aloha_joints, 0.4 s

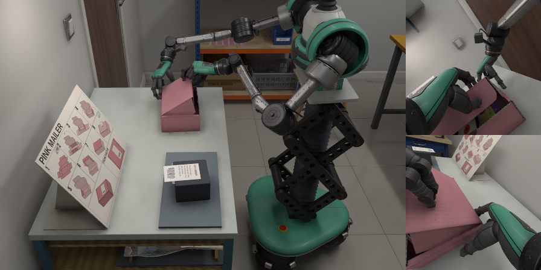R joints 67 15 -48 34 90 -68 -38, 628 -95 58, -27 29 -92, 69 72 2, 94, tips 14 -8 124, 23 101 126, 6 102 125, -10 40 66, -21 39 60. L joints 42 20 -63 109 -17 -68 65, 528 -52 137, 54 -13 -83, -82 14 -55, 32, tips 17 -25 124, 24 -73 125, 7 -72 125, -10 -40 63, -21 -40 57. Torso joints 306. Base. Camera 481 1403 901, 0 -81 -58, -100 0 0
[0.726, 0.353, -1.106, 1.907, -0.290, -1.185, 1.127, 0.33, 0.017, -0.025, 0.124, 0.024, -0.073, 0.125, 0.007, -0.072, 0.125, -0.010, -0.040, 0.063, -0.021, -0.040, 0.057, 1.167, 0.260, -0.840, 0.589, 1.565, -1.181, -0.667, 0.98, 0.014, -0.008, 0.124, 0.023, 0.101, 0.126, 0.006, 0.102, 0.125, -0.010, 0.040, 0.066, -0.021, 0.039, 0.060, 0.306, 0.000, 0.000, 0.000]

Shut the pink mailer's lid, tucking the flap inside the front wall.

[0.672, 0.324, -1.147, 1.871, -0.442, -1.226, 1.192, 0.22, 0.018, -0.025, 0.124, 0.024, -0.074, 0.125, 0.007, -0.072, 0.125, -0.010, -0.041, 0.063, -0.021, -0.040, 0.057, 1.167, 0.260, -0.839, 0.585, 1.566, -1.184, -0.674, 0.99, 0.015, -0.008, 0.124, 0.024, 0.103, 0.124, 0.006, 0.102, 0.125, -0.010, 0.041, 0.066, -0.022, 0.039, 0.059, 0.305, 0.000, 0.000, 0.000]
